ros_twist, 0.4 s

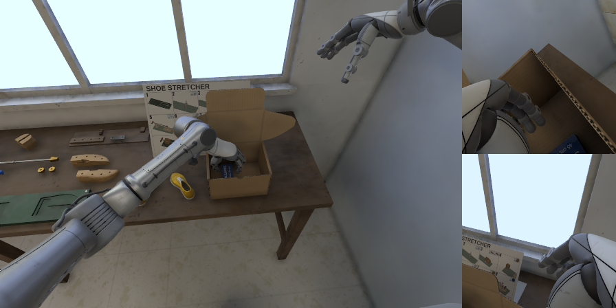R 630 -320 482, 0 50 -87, 100 0 0, 104, tips 9 -10 133, 25 112 135, 6 113 135, -11 113 131. L 640 -57 86, 8 -1 -100, 4 100 -1, 57, tips 13 -14 134, 25 -88 136, 7 -87 135, -11 -88 131. Base. Head -7 49. Camera 134 -12 754, 65 -8 -75, -12 -99 0

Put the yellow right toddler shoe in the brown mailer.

right_twist: {linear: {x: 0.000, y: -0.001, z: 0.000}, angular: {x: 0.00, y: 0.00, z: 0.00}}
right_gripper: {position: 0.104}
right_thumb: {thumb_x: 0.000, thumb_y: 0.000, thumb_z: 0.000}
right_index: {index_x: 0.000, index_y: 0.000, index_z: 0.000}
right_middle: {middle_x: 0.000, middle_y: 0.000, middle_z: 0.000}
right_ring: {ring_x: 0.000, ring_y: 0.000, ring_z: 0.000}
left_twist: {linear: {x: -0.010, y: 0.060, z: 0.204}, angular: {x: 0.00, y: -0.01, z: 0.15}}
left_gripper: {position: 0.057}
left_thumb: {thumb_x: 0.000, thumb_y: 0.000, thumb_z: 0.000}
left_index: {index_x: 0.000, index_y: 0.000, index_z: 0.000}
left_middle: {middle_x: 0.000, middle_y: 0.000, middle_z: 0.000}
left_ring: {ring_x: 0.000, ring_y: 0.000, ring_z: 0.000}
cmd_vel: {linear: {x: 0.000, y: 0.000}, angular: {z: 0.000}}
head: {pan: 0.00, tilt: 0.00}
